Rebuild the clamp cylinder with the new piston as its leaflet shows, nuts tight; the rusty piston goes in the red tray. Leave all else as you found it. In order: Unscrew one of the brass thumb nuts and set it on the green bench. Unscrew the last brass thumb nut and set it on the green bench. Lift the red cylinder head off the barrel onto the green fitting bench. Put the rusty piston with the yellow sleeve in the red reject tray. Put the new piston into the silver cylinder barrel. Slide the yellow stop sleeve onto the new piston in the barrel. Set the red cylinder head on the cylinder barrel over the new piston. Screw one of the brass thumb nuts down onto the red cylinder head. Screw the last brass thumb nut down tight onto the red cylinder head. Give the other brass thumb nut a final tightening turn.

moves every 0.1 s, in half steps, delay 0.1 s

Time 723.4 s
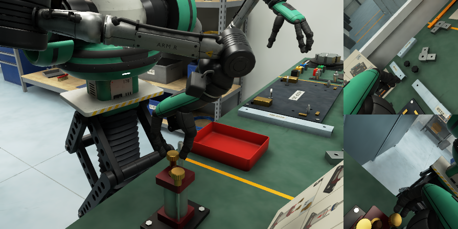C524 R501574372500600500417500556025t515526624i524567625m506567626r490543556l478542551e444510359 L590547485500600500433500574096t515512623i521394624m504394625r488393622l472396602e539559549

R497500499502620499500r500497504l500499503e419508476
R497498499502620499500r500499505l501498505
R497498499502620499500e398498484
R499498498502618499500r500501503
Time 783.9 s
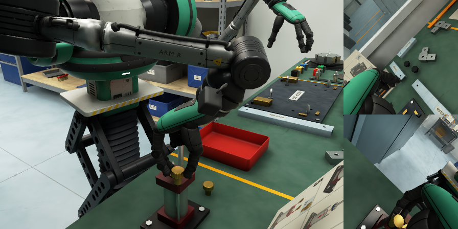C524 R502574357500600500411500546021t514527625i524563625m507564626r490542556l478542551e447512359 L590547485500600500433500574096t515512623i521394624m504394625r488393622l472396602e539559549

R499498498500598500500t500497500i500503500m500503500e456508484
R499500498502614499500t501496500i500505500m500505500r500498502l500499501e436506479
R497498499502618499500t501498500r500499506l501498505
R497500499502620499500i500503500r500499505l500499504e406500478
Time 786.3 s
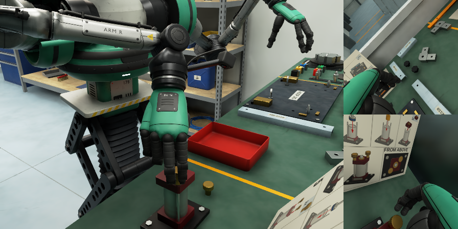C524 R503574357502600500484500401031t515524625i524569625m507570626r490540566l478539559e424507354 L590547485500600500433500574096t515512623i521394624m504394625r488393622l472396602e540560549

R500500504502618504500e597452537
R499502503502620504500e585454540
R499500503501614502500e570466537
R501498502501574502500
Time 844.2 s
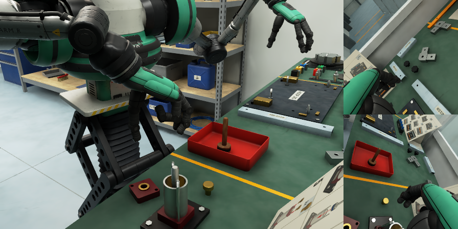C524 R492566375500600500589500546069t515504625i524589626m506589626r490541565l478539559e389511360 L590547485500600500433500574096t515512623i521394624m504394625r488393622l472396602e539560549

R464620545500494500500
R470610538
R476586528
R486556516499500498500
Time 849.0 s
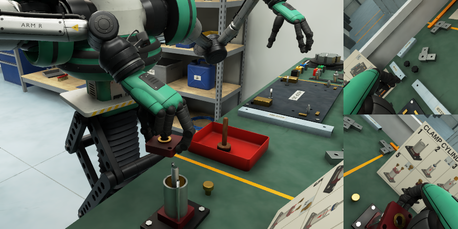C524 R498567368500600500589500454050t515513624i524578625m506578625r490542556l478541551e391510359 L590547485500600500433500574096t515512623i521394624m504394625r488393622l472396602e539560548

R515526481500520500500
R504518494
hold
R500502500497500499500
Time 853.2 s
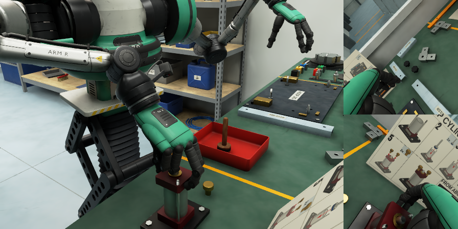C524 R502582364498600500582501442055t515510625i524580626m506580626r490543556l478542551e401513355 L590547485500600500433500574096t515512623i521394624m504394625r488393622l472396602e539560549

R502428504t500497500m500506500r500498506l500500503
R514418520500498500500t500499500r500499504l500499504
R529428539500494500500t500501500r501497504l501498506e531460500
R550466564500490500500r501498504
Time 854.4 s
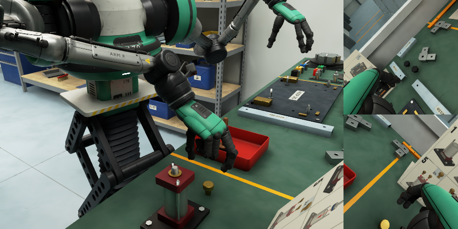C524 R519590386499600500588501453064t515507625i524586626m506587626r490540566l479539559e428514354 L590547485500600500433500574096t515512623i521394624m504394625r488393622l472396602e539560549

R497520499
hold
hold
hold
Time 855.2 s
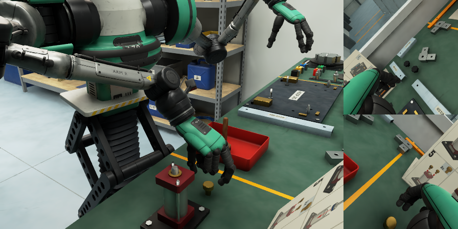C524 R519597386500600500588500453049t515514625i524578626m506579626r490540566l479539559e429518354 L590547485500600500433500574096t515512623i521394624m504394625r488393622l472396602e539560549

R501530497t500503500i500494500
R499528498t500503500
R498520501t500504500
R500512500t500505499i500497499m500497499e502500499
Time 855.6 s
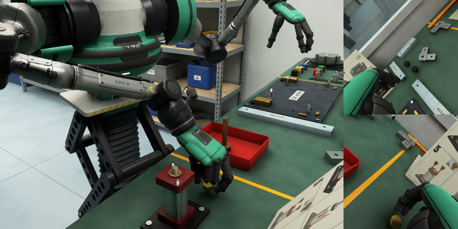C524 R520603385500600500588500453034t515521625i524570626m506570626r490540566l479539559e430522354 L590547485500600500433500574096t515512623i521394624m504394625r488393622l472396602e539560549

Rt500502500i500499500m500500499
R502502499
R500500500i500501500
hold
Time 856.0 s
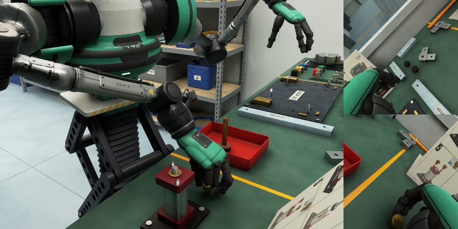C524 R520604385500600500588500453031t515524625i524569626m506570625r490540566l479539559e431522354 L590547485500600500433500574096t515512623i521394624m504394625r488393622l472396602e539560549

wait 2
Rt500506499i500496500m500496500
hold
Rt500505500i500496500m500496500
Rt500503500i500496500m500496500
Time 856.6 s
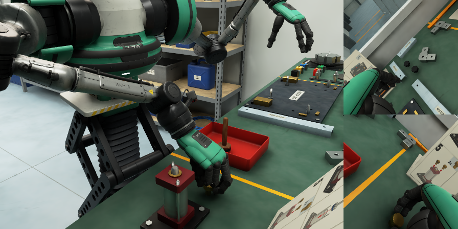C524 R520604385500600500588500453023t515528624i524566625m506566625r490540566l479539559e431522354 L590547485500600500433500574096t515512623i521394624m504394625r488393622l472396602e539560549

Rt500498500i500496500m500496500
Ri499500500m500496500
Ri500501500m500496500
Rm500496500
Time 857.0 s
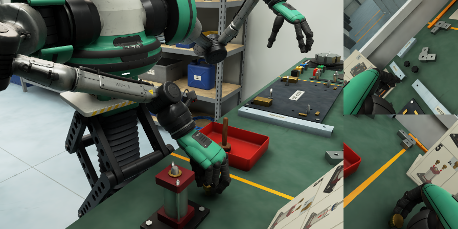C524 R520604385500600500588500453022t515526624i524564625m506562625r490540566l479539559e431522354 L590547485500600500433500574096t515512623i521394624m504394625r488393622l472396602e539560549

Rt500503500i500499500m500500499
Rt501508499i499496499m500499499r500500498l500500499
R500498500502498499500t500506499i499497499r500500497l500500497
R500492500t500505499i500497499m500497499
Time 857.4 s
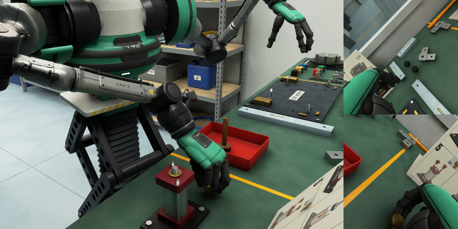C524 R520604385500600500588500453020t515528624i523563625m506562625r490540565l479539559e431522354 L590547485500600500433500574096t515512623i521394624m504394625r488393622l472396602e539560549

R496478497500486500500t500506499m500496499r500500497l500500497
R490456494498464501500t500507499i500496500r500500497
R485442492500446500500t500508498i499496499m499496499r500500497l501501498e446446496
R484438490500438500500t500509498r500500497l501501498e446438500
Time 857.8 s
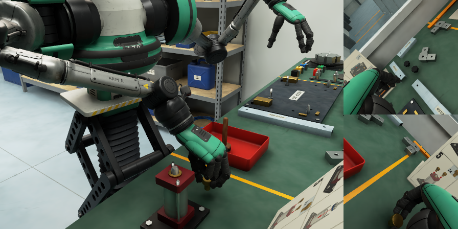C524 R519598385500600500595500468019t515528625i524563625m507561625r490540561l479539555e427519353 L590547485500600500433500574096t515512623i521394624m504394625r488393622l472396602e539560549

R483438488502436499500t501510497i499495498m500495498l500501498e457426508 Le495494503
R483438488502436499500t501511497r500501498l500500498
R485444487500438500500l500501498e466458508
R487444488500440500500r499501498e464506500
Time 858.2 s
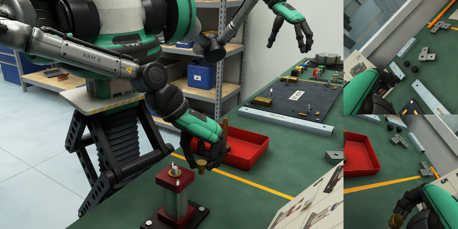C524 R515587382500600500599500511018t515529624i524563625m507561625r491541558l479540553e418505354 L589547485500600500433500574096t515512623i521394624m504394625r488393622l472396602e538559549

R487446488500442500500m499494498r499501499l500501499e463538494
R483442488501436502500e474556493 Le500498500
R478440487501418502500r500502499e496554493
R475438486503400501500
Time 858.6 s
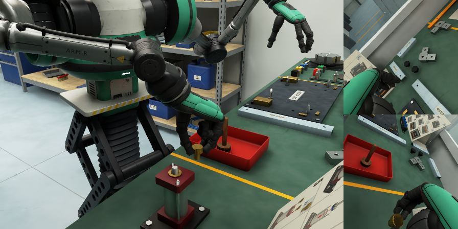C524 R512575380500600499586501552018t515529624i524563625m506561625r490542557l478542551e411510354 L590547485500600500433500574096t515512623i521394624m504394625r488393622l472396602e539559549

R478454487503388501500
R480476487501386502500
R483490488501384502500e587508504
R483496488501384502500e588498510
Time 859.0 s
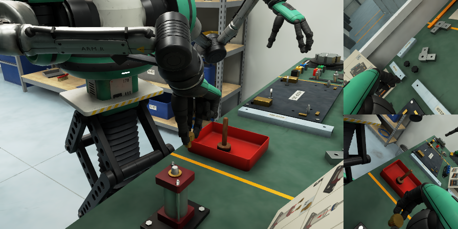C524 R508568377501600499527501596018t515529624i524563625m506560625r490543556l478542551e419516353 L590547485500600500433500574096t515512623i521394624m504394625r488393622l472396602e539559549

R481500489499384503500e586488515
R481500489498386501500e580490518
R481500489499386503500e571488521
R482500491499386503500e561466523
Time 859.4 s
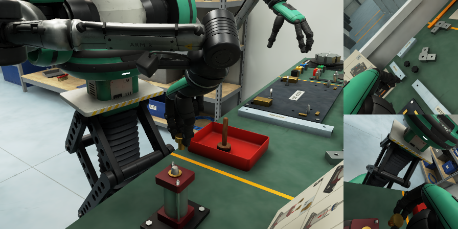C524 R504567375502600500450501587018t515529624i524563625m506560625r490543556l478542551e435515355 L590547485500600500433500574096t515512623i521394624m504394625r488393622l472396602e539559549

R484498490496386502500e548442525
R484500490496394502500e535438525
R485500492497416504500e521448521
R487504493499442503500e511468513
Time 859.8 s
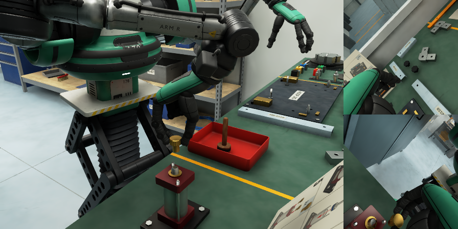C524 R501567373501600500404501530018t515529624i524563625m506560625r490543556l478542551e445506360 L590547485500600500433500574096t515512623i521394624m504394625r488393622l472396602e539559549

R493506495498470501500e504490504
R497504499500488500500
R500500500
Rt499510497
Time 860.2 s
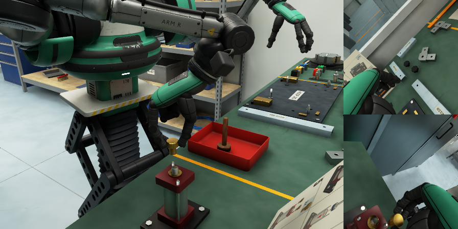C524 R500568372500600500401500510018t515529624i524563625m506560625r490543556l478542551e446502361 L590547485500600500433500574096t515512623i521394624m504394625r488393622l472396602e539559549

hold
hold
R500500500498500501500
R500504500497500504500
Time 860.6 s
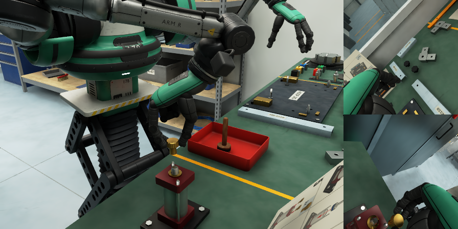C524 R500568372500600500401500510018t514528624i523562625m506561625r490543556l478542551e446502361 L590547485500600500433500574096t515512623i521394624m504394625r488393622l472396602e539559549

R502508499
R502510499498500505500
R500512500498500505500
R500512500496500506500
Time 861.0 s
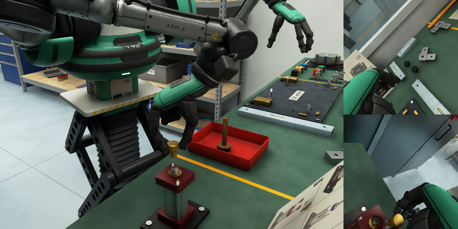C524 R500570372497600499401497510018t514528624i523562625m506561625r490543556l478542551e448503362 L590547485500600500433500574096t515512623i521394624m504394625r488393622l472396602e539559549

R500510500
R500510500
R498510501498500501500
R498510501
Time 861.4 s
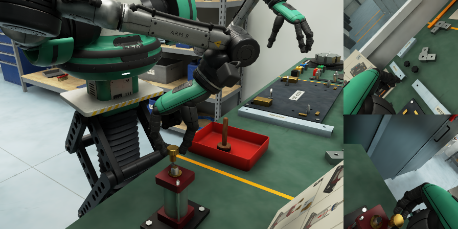C524 R500572372495600497401495510018t514528624i523562625m506561625r490543556l478542551e449505362 L590547485500600500433500574096t515512623i521394624m504394625r488393622l472396602e539559549

R499510503
R497510504
R500500500
R500498500t501510497m500495497
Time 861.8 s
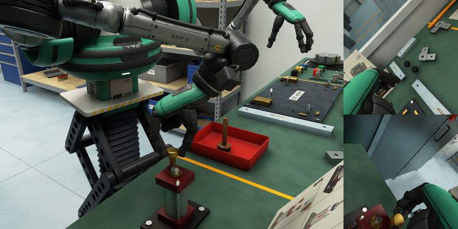C524 R500574372495600497401495510018t514529624i523562625m506560625r490543556l478542551e450505362 L590547485500600500433500574096t515512623i521394624m504394625r488393622l472396602e539559549

hold
hold
hold
hold
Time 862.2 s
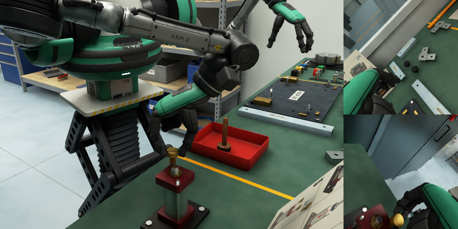C524 R500574372495600497401495510018t514528624i523562625m506560624r490543556l478542551e450505362 L590547485500600500433500574096t515512623i521394624m504394625r488393622l472396602e539559549

R498498501
R498496501
R498492501
R500488500502500499500
R500482500
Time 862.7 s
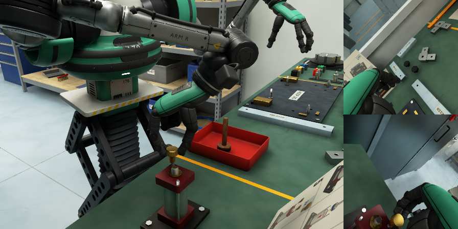C524 R500573372495600497401495510018t514528624i523562625m506560624r490543556l478542551e449505362 L590547485500600500433500574096t515512623i521394624m504394625r488393622l472396602e539559549

R499480498503500496500
R497480499504500494500
R497484499504500494500
R499490498504500494500
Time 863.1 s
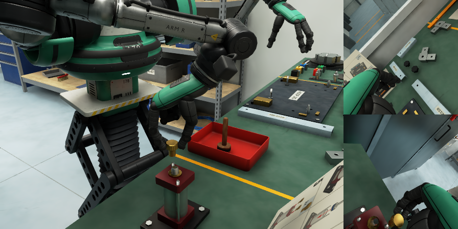C524 R500569372498600499401498510018t514528624i523562625m506560624r490543556l478542551e447504361 L590547485500600500433500574096t515512623i521394624m504394625r488393622l472396602e539559549

hold
R500498500
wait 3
R499502498
R501506497499500503500
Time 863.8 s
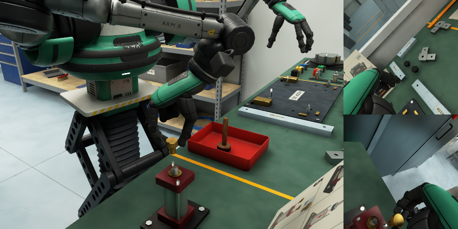C524 R500568372500600500401500510018t514528624i523562625m506560624r490543556l478542551e446504361 L590547485500600500433500574096t515512623i521394624m504394625r488393622l472396602e539559549

R502508499
R504510500500500504500
R504510498
R502510499502500504500
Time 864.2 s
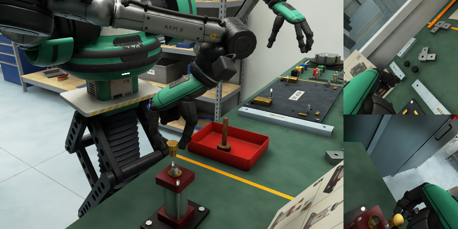C524 R500570372498600500401498510018t514528624i523562625m506560624r490543556l478542551e447505361 L590547485500600500433500574096t515512623i521394624m504394625r488393622l472396602e539559549

R500510500
R498510501
R498510501498500501500
R498508501t502511498m500495498
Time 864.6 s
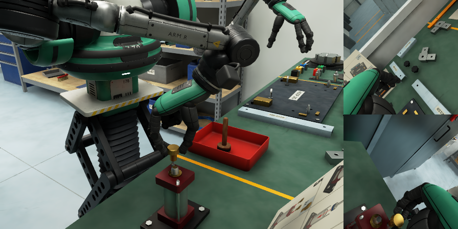C524 R500572372496600501401496510018t514528624i523562625m506560624r490543556l478542551e448506361 L590547485500600500433500574096t515512623i521394624m504394625r488393622l472396602e539559549

R499508503
R499510503e500500500
R497510504e500500500
R499510503e503498501
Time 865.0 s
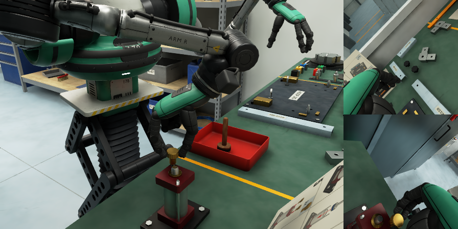C524 R500574372496600500401496510018t515528624i524562625m506560624r490543556l478542551e449507361 L590547485500600500433500574096t515512623i521394624m504394625r488393622l472396602e539559549

R498508501
R500498500
hold
hold
